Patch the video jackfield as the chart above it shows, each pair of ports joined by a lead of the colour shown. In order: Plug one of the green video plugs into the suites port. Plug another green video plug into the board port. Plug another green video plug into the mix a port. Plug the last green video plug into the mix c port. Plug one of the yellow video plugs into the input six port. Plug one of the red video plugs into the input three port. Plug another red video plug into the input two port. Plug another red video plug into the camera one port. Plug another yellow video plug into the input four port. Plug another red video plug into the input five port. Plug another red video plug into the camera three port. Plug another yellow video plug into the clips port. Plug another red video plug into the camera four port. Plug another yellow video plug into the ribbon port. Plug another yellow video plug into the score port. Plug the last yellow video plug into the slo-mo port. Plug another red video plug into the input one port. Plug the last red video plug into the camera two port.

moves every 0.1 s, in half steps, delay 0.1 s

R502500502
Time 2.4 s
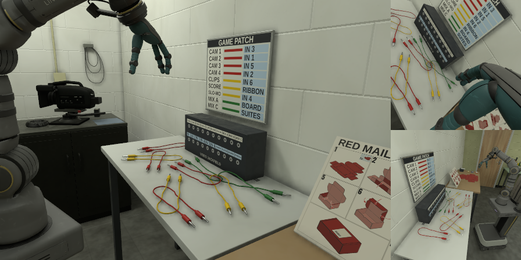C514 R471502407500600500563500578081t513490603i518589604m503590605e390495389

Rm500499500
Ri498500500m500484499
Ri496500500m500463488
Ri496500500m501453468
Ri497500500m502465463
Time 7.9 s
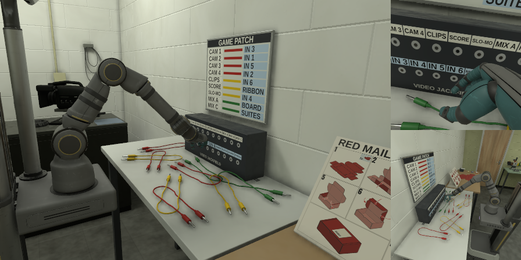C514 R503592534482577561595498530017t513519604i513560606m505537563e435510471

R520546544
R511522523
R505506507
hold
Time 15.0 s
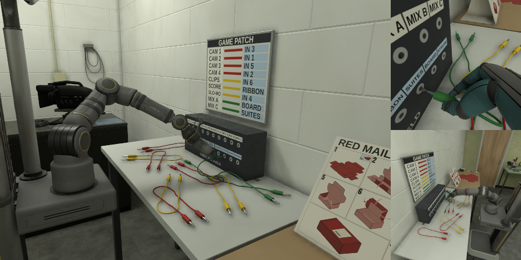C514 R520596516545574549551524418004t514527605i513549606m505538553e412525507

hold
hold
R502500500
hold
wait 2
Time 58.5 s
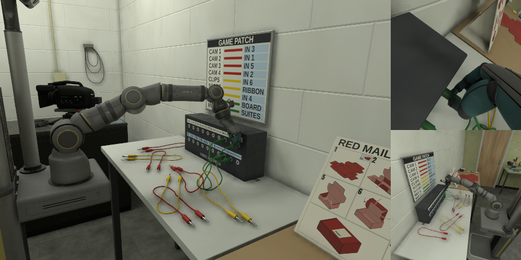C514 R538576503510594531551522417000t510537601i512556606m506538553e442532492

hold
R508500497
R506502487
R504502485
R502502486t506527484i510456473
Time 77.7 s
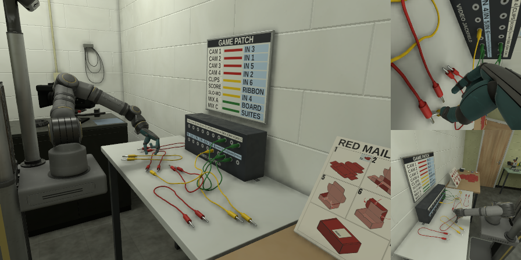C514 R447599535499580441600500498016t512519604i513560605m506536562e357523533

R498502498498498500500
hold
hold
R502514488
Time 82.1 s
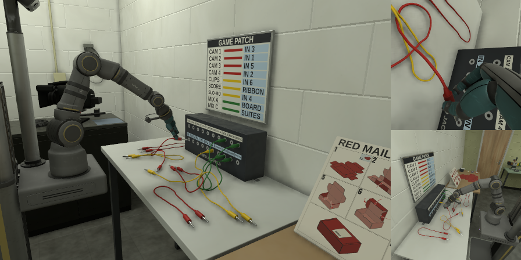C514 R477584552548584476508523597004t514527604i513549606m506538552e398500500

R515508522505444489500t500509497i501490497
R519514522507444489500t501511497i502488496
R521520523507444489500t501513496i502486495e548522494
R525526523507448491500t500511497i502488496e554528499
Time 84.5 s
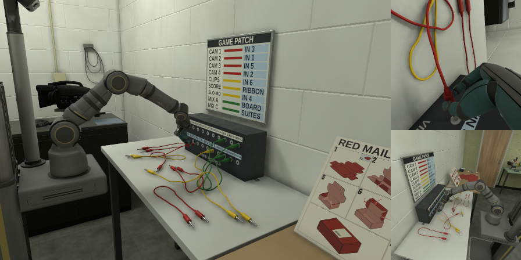C514 R491596566553583517445519581004t514527604i513550606m506538552e422516503

hold
hold
hold
R506500501t500515495i503484494m500500501
R510498503t502523491i505476489
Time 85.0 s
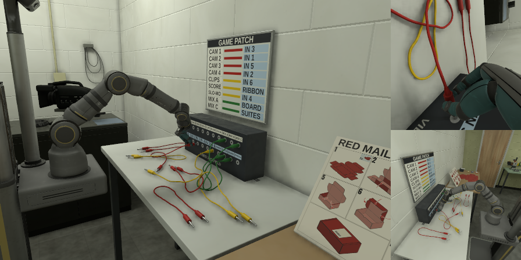C514 R492596566553583517445519581004t513527604i513550606m506538552e423516504

R515498504t502524490i505475488
R517498504
R521498503t502528486i506471484
R525498503t503532483i507467480
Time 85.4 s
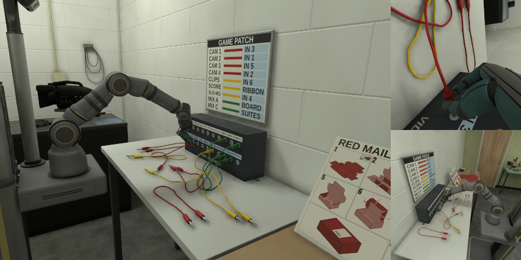C514 R494596567553583517444519581002t514529604i513549606m506538553e424518504

R529498502t504536479i509463475
R530496500t505538475i510459470
R533496502t506541471i511457465
R535498505t506541469i511455461
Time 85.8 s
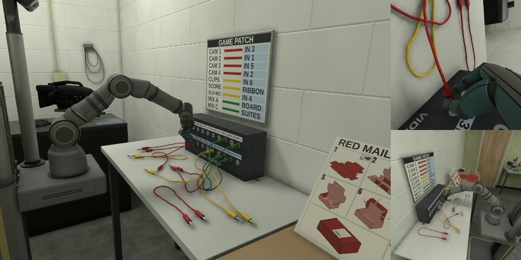C514 R496595567552584517444519580000t516533602i513553606m506538553e426520505

R533498508t505539471m500500499
R529498508t503534474i512449460
R523498509
hold
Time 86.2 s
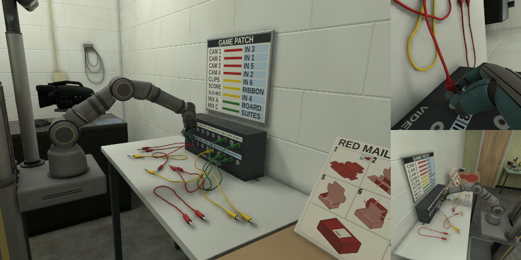C514 R498595567552584517443519580000t521541599i513560606m506538552e427522506

hold
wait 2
R507500509t498526482i511448466
R499502510t497523485i510450470
R493502509t497521487i509452473
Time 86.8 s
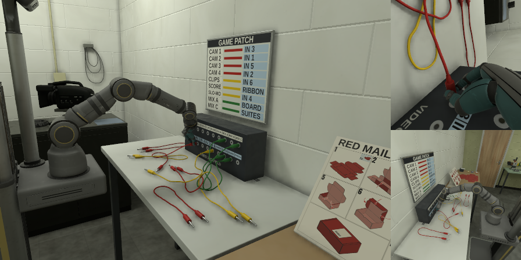C514 R499595567552584517443519580000t522540599i513559606m506538552e427522506

R489502509t497517491i506462484
R491502507t499508496i502488497
R495502505500502500500t500504498i500504500
Rt500505497i500506500
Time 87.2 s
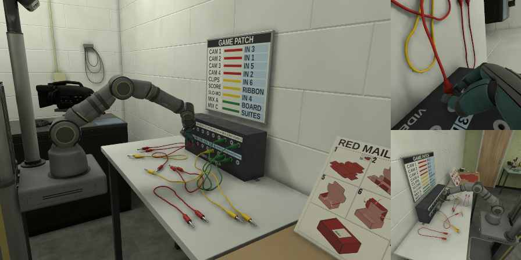C514 R497595568553583517444520581000t521534602i513555606m506538552e426520506

Rt500504498i500506500
Rt500503498i500505500
Rt499501499i500502500m500500501
Ri500499500
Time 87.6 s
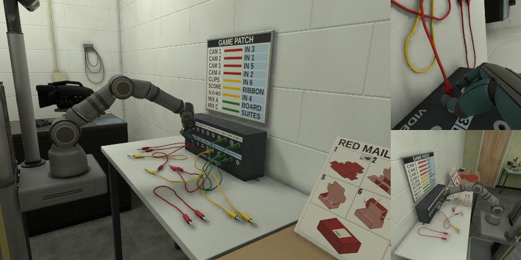C514 R497596568553583516444520581005t521532602i513562606m506538552e426520506

R496500503
R488500498t499503498
R479500491t500504498
R470500484
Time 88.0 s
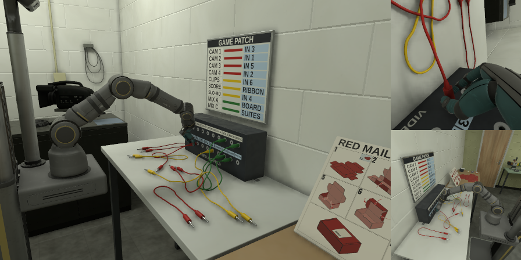C514 R496596568553583516445520581006t520530602i513561606m506538553e425519505

R467500482t501506497
R474500487
Rt501505498
Rt501504499
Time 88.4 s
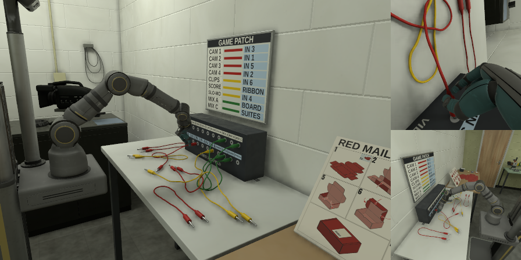C514 R491596566553583516444520581003t520534600i513560606m506538553e422516503

Rt494492504i500493499m499498509
Rt492489504i500491499
Ri500491499
Rt497494502i501494500m500501503
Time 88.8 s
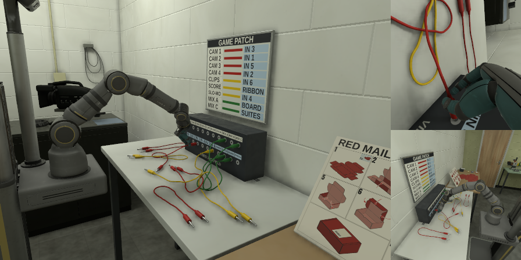C514 R491596566553583516444519581006t515526603i513554606m505536561e422515503

Ri501495500
Ri501495500
Ri500495500
Rt501509498i501492497m500500499
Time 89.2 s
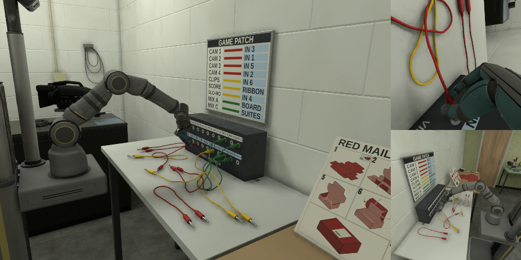C514 R491596566553583516444519581008t513522605i514548606m505537563e422515503

Rt502520493i503482491m500500497
Rt503529487i505474484
Ri505476485m500500497
R506500499t501516494i503483491m500500497
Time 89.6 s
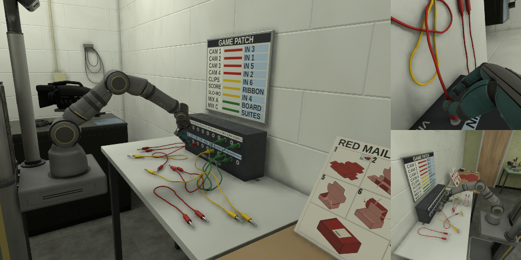C514 R491596566553583516444519581000t514530603i514544604m505537560e422515503

R512498502
R517498504t501518493i504480489m500500497
R521498505t501522491i505478487
R525500507t501524488i505475484m500500498
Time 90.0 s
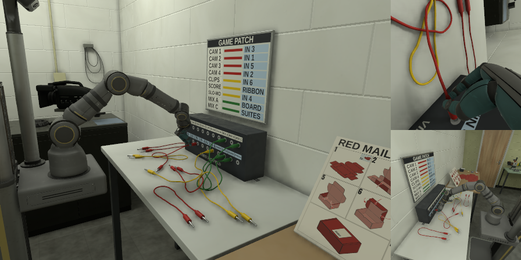C514 R491596566552584516444519581000t515529603i514544604m505537556e423516503

R529500508t502526487m500500498
R532500512i505475484m500500498
R534500514m500500498
hold
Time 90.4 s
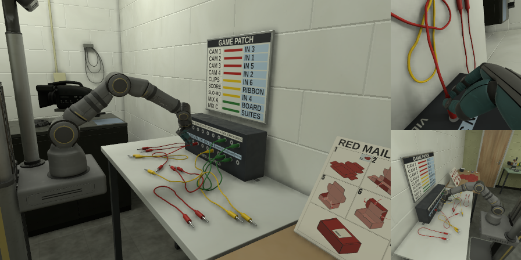C514 R494596567552584516444519581000t516530603i515545604m505537554e424518505

hold
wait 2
R510500501t500522489i504477486m500501499
R502502498t500516493i503483491
R499502496t500506498i501494497m500499500
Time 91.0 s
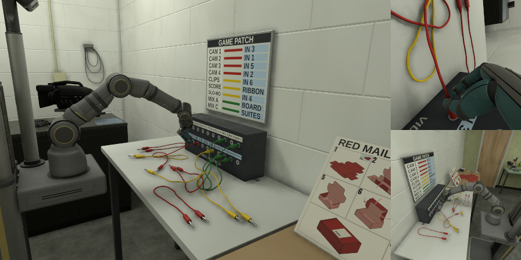C514 R494596567552584516444519581000t515530603i515545604m505538553e424518504

Rt500499500i501500500m500499501
R500500498t501499500i501501500
Rt501498500i500501500
Rt501497500
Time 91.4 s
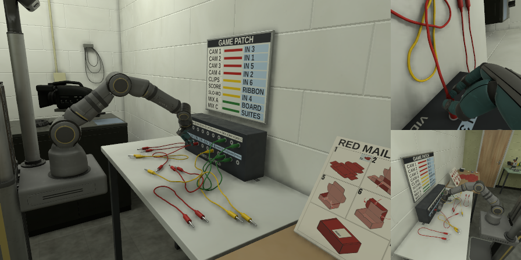C514 R494596567553583516444520581001t515529603i515548605m505537554e424517504

Rt500494501i499506500m500500501
Rt498492501i498511500m500500503
Ri499511500m500500503
Rt498496501i499506501m500498504
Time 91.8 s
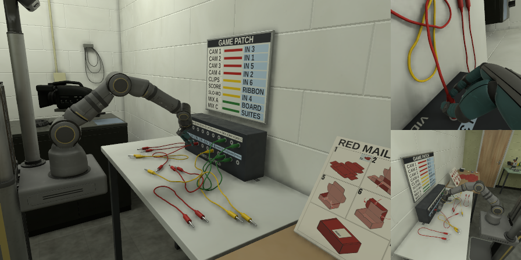C514 R493596567553583516444520581011t515522604i513556605m505537555e424517504

Rm500500505
R494484499499500504500m500500505
R480456499496502513500t499499500m500500502
R455436508493504523500m500500502
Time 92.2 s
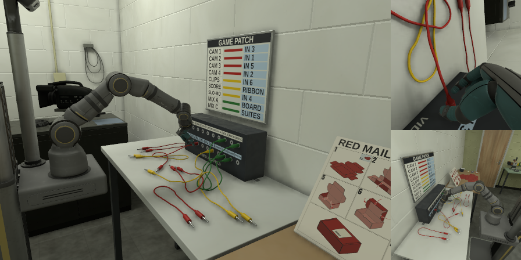C514 R493595567552584516444519581016t513520604i513560606m505536561e423516504

R427434526491504538500
R403452543488506548500m500501501
R386478557487506554500
R381496564485506556500
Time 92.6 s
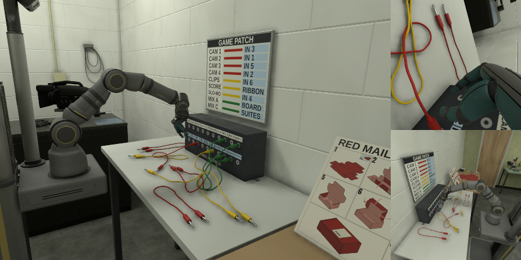C514 R480586571533594510443512581016t513519604i513560606m505536562e419514507

R381508562483508557500
R386512555479508555500e496526547
R393512546473508554500
R403514541471508554500
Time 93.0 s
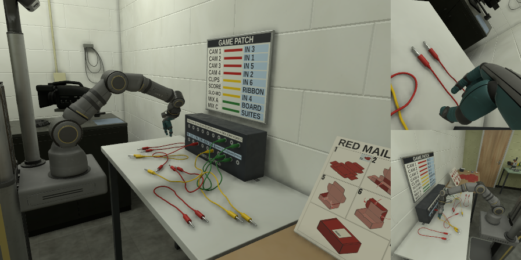C514 R459587581502600499445502583016t513519604i513560606m505537562e418518514

R412518536469508553500
R426524532468508551500
R439532530472508548500
R456540530475508544500
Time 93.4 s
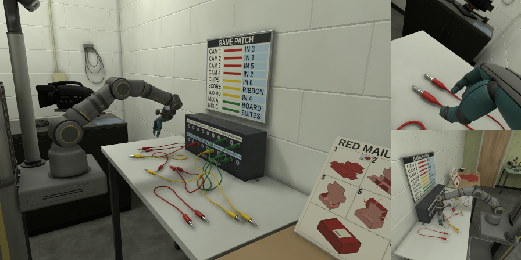C514 R444590587472594482448501586016t513519604i513560606m505537562e420527522

R471548528481506539500
R487542522488506528500
R494528513494504517500
R499510504
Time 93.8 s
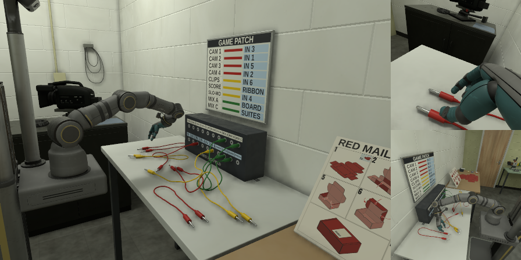C514 R438597591453584473451500587016t513519604i513560606m505537562e424541527

R500502500
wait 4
R502498498
hold
hold
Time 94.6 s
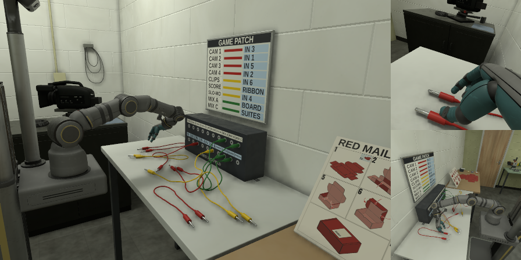C514 R438598592451583474452500588016t513519604i513560606m505537562e424541527

R501516494
R500534488
R500550486
R498552488
R499546490
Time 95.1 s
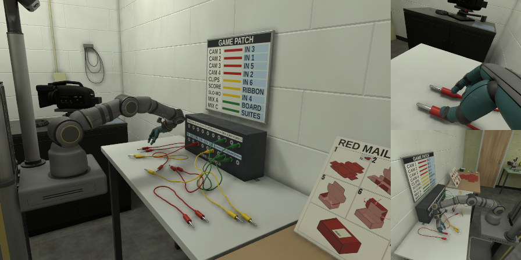C514 R438603590451583473452500588016t513519604i513560606m505537562e425543527

R499540492t500502500i500496499
R499534494t500504500i500494499
R501526496500498500500t500504500i500494500
R501516496t500504500
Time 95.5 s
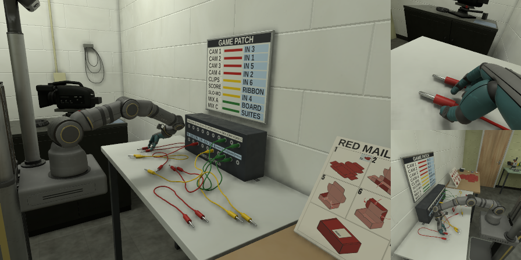C514 R438610589451583473452500588012t513521604i513555605m505537562e425545527

Rt500504500i500496500
R500502498i500495500
Rt499504500i500495500
Rt499504500i500495500
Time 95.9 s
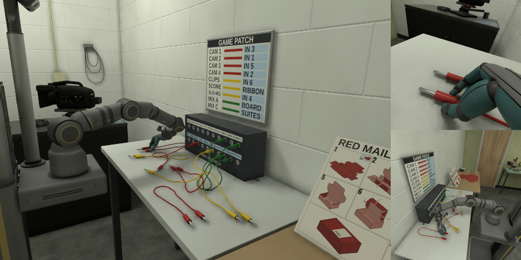C514 R438611589451583473451500587006t513525604i513551606m505537562e425546527

Rt500502500i501496499
Rt500510497i502489496m500500498
Rt501517494i503482492m500500497
Rt501520492i503481491
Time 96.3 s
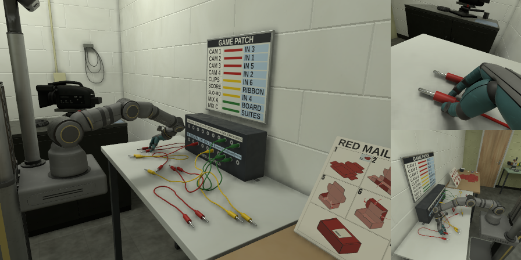C514 R438611589451583473451500587004t514526605i513548605m505537561e425546527

Rt501521492i504481491m500500497
R500492500500508500500
R502476498498520500500t501520493m500500497
R505458495498534498500t501518494i503484494
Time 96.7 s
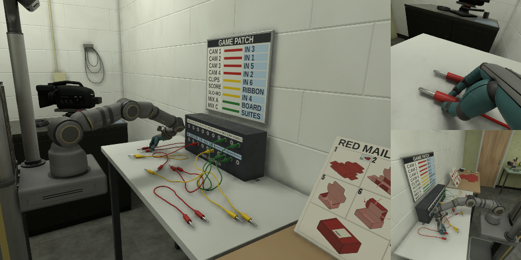C514 R438611589451583474453500588003t513526604i513548605m505537558e425543526

R509446493496544499500t501512497i502490497m500500497
R513442492496550499500t500510497i501492497
R517444490494554499500t501509497i501490496m500500498e471412465
R519446489494556497500m500500498
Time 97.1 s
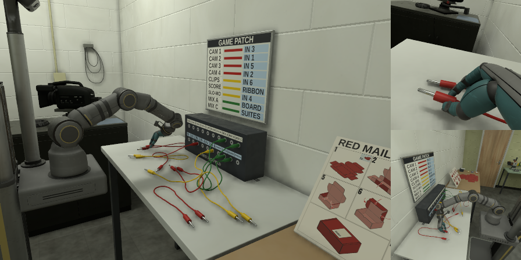C514 R439603588446583485476502597004t513527604i513549606m505537555e423529520

R523452489492558497500m500501498
R525456491492558499500
R527462490492556501500
R529466490492556501500
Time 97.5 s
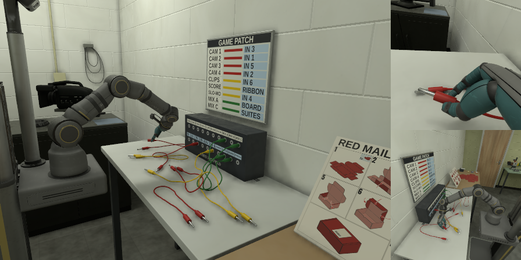C514 R443595588445583499509507599005t513526604i514548605m505538553e417517515

R531470488492556501500
R533474488490556501500
R535478489490558501500
R537482489490558503500
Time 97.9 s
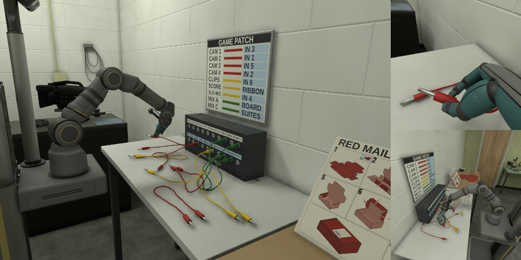C514 R448590586446583513541512591005t513526604i514548605m505538553e411511512

R539484489492558503500
R539486487493556505500
R539488487493556505500
R537490487493556507500
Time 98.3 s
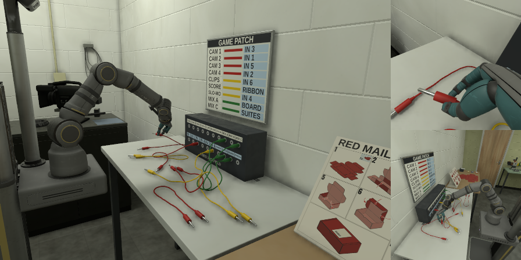C514 R454588585450583526568518572005t513526604i514548605m505538553e407507510

R536490485495556505500t502510497i501491497
R534492483497558504500
R534492483497558504500
R532492482497558506500
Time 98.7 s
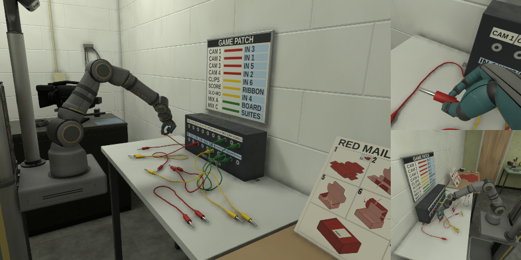C514 R460586583458582539586522545005t513526604i513549605m505538553e403505510

R530492482499556506500
R528492480499556504500
R525494479501558504500
R523496477501558504500
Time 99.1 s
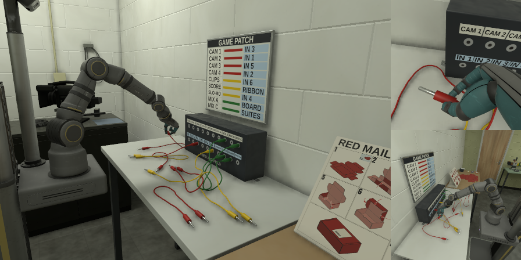C514 R466585580470582550595526515004t514526604i513549605m505538553e398504511

R523498475500558502500
R521498475500558502500
R519498473500558500500
R517498474500560500500e440522550
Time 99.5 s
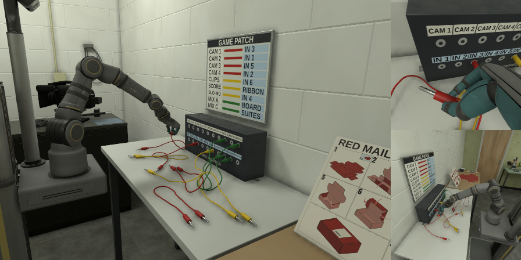C514 R470585577487581557595527483004t514526604i513549605m505538553e391504516

R517500474500560498500t501511497i502490497e439530556
R517504476502558498500t501513496i502488496e442540562
R519506477502558498500t501515496i502486495e448548565
R520514481502558498500t501509498i501490497e458558566
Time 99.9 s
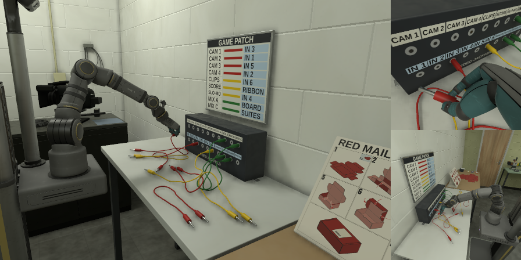C514 R473586572507581558584527453004t514527604i513549606m505538553e381510526

R522520487500558498500
R525528493500554498500
R528534498502548500500t501509497
R527538503502542500500
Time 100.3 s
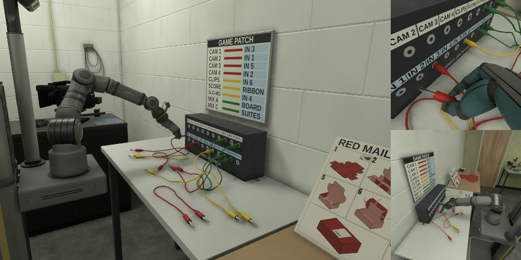C514 R477589570526581553565527428004t514526605i513549606m505538553e378521536

R525540507502534500500
R521534507500526500500
R513522504
hold
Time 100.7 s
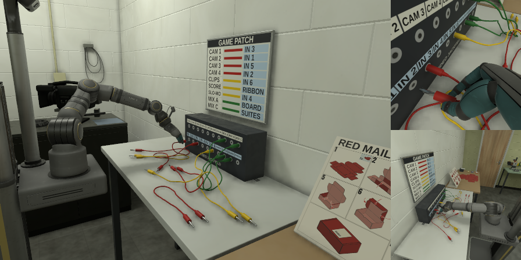C514 R481595571536580548550527418004t514526604i513549606m505538553e380530542

hold
R502500498t500509497
hold
R502500498502500500500
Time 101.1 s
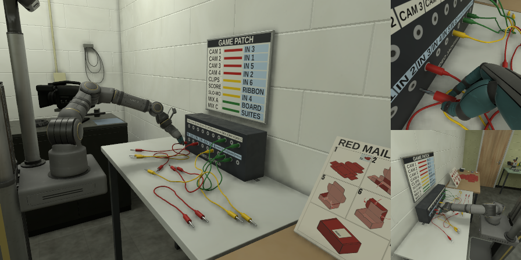C514 R482596571536580547548527417005t514526604i513549606m505538553e380531542

R502500500505500493500
R503500504509502489500
R507502505507502489500
R509500505
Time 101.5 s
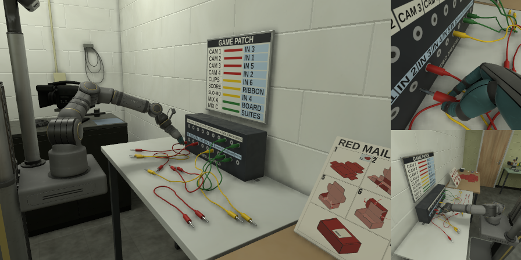C514 R482596572540577550549528417005t514526604i513549606m505538553e379531542

R511500505
R511498505
R511500505
R513500504
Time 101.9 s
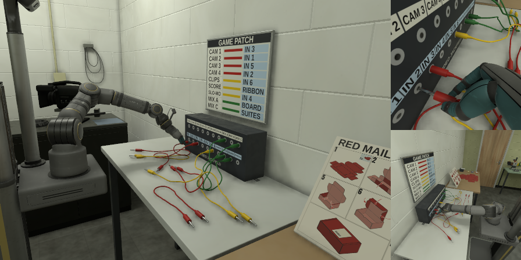C514 R484596573541576550549527417005t514526604i513549606m505538553e380532543

R513500504
R511500505
hold
R504498501
